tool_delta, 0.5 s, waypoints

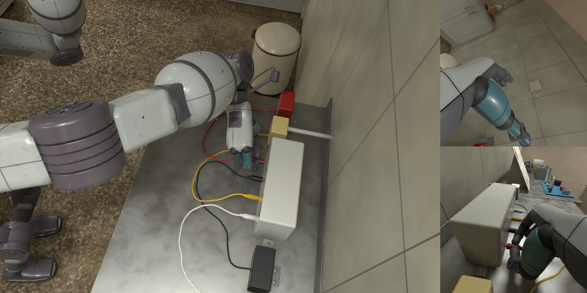R 128 790 433, 41 88 -25, -33 -11 -94, 0, tips 24 43 133, 28 69 136, 9 56 79. L -140 436 798, 93 -17 -32, -35 -19 -92, 119, tips 21 13 152, 30 -130 154, 6 -130 154. Camera 823, 4 85 52, 100 -4 0

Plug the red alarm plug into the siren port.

R510501505501500500501t503521489i504481487m500500500 L500500501
